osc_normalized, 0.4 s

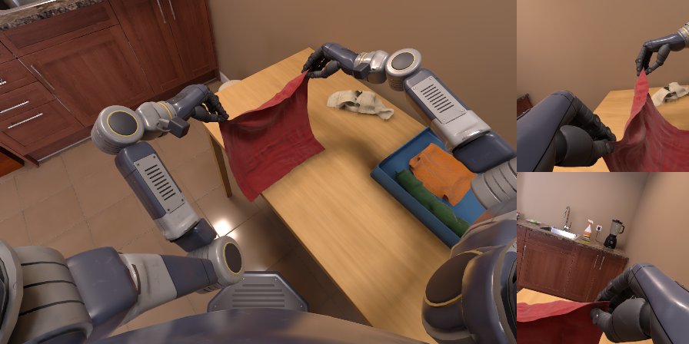R 668 -144 1097, 22 58 -79, 78 38 50, 0, tips 20 46 122, 21 58 126, 4 51 124, -13 49 121, -27 51 109. L 496 88 1107, 25 -51 -82, -87 25 -42, 0, tips 15 -43 125, 23 -49 125, 4 -50 127, -12 -47 121, -28 -49 109. Base. Head 0 60. Camera 101 -1 1521, 50 0 -87, 0 -100 0

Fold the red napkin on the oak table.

[0.007, 0.005, -0.008, 0.000, 0.000, 0.000, 1.00, 0.000, 0.000, 0.000, 0.000, 0.000, 0.000, 0.000, 0.000, 0.000, 0.000, 0.000, 0.000, 0.000, 0.000, 0.000, 0.005, 0.006, -0.013, 0.000, 0.000, 0.000, 1.00, 0.000, 0.000, 0.000, 0.000, 0.000, 0.000, 0.000, 0.000, 0.000, 0.000, 0.000, 0.000, 0.000, 0.000, 0.000, 0.000, 0.000, 0.000, 0.000, 0.000]
